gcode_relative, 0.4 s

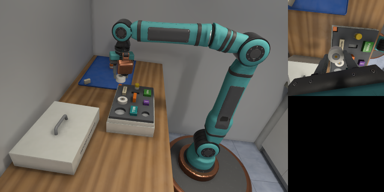R 601 85 1009, 0 -1 -100, -86 -51 0, 48. Base. Camera 322 850 1442, 16 -82 -55, -96 -26 12

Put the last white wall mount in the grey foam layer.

G91 G1 X-34.5 Y86.5 Z-4.9 A0.1 B0.3 C1.7 S41.7
